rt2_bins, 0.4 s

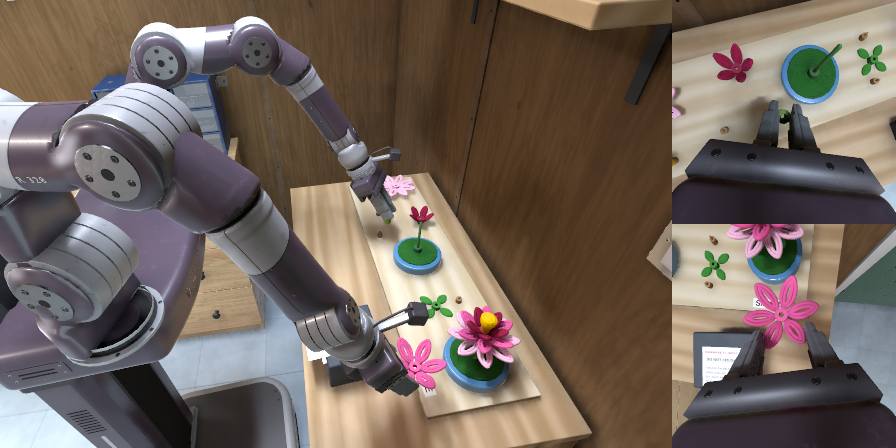R 449 -264 131, 47 10 -87, 21 -98 0, 57. L 574 161 111, 44 -26 -86, -51 -86 0, 18. Base. Camera 314 -562 699, 13 76 -63, 98 -21 -5

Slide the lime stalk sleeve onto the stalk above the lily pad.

0 128 128 128 128 128 128 116 157 82 171 129 128 140 227 128 128 128
